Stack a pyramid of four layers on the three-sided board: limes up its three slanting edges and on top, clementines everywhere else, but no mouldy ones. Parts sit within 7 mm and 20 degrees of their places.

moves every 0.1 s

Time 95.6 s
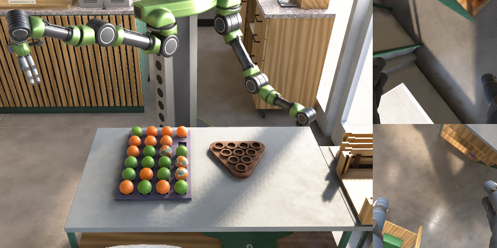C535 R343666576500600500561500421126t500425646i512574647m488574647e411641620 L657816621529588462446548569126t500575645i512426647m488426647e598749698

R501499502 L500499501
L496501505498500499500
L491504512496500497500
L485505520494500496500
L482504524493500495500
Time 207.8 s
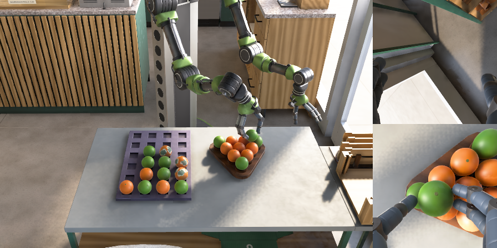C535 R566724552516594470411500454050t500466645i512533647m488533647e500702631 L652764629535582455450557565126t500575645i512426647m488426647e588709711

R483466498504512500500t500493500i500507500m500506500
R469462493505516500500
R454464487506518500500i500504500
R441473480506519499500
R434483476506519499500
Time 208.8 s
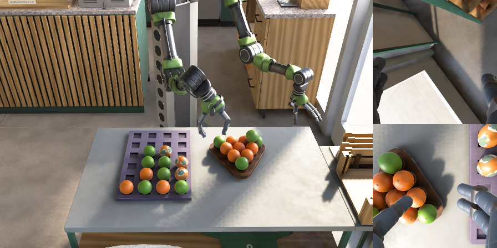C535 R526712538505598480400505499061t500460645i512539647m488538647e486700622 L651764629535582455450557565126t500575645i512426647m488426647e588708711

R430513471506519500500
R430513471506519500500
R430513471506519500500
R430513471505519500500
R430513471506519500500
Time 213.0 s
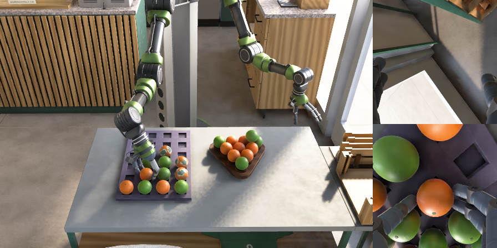C535 R461740511500600500421500561047t500467646i512532647m488530647e460685607 L651764629535582455450557565126t500575645i512426647m488426647e588708711

Rt500507498
R500493501500499500500i500494499m500495499
R500483501t500507499m500494499
R505471502500498500500t500506499i500494499
R514461505500497500500
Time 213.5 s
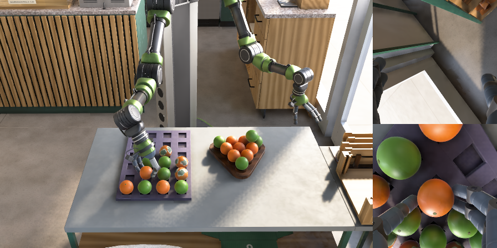C535 R461738511500600500420500560045t500469645i512532646m488530647e460685607 L651764629535582455450557565126t500575645i512426647m488426647e588708711

R529457510500496500500
R544458514500495500500
R556464518500495500500
R564471520500495500500
R569478521500495500500
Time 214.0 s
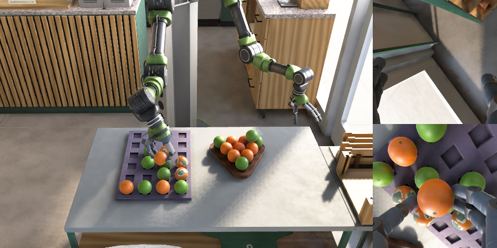C535 R475723514500600500417500556045t500469645i512531646m488530647e467688609 L651764629535582455450557565126t500575645i512426647m488426647e588708711

R570482521500495500500
R571486522500495500500
R572488522500495500500
R572488522500495500500
R572488522500495500500
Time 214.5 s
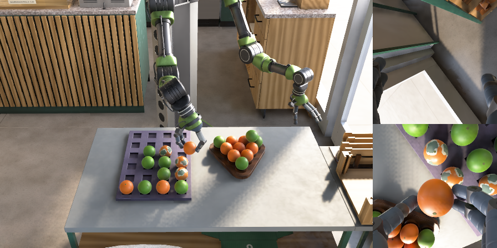C535 R503717522500600500413500550045t500469645i512531646m488530647e480691612 L651764629535582455450557565126t500575645i512426647m488426647e588708711

R572489523500495500500
R572489523500495499500
R572490522500495499500
R572491522500495499500
R570494521500495500500
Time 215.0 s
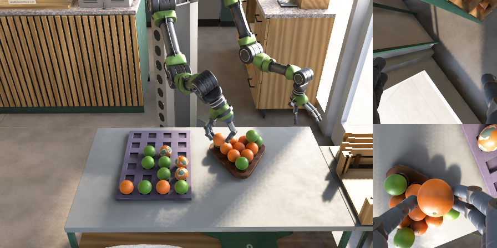C535 R534713531500600500410500543045t500469645i512531646m488530647e493690614 L651764629535582455450557565126t500575645i512426647m488426647e588709711

R566496521500495500500
R559499518500496500500
R548503516500496500500
R535504512
R520503507
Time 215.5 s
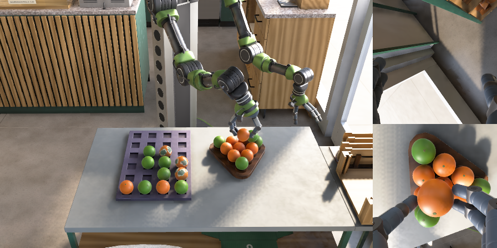C535 R557713537499600500407499538045t500469645i512531646m488530647e504688616 L652764629535582455450557565126t500575645i512426647m488426647e588709711

hold
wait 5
R499499501
hold
hold
R501512503
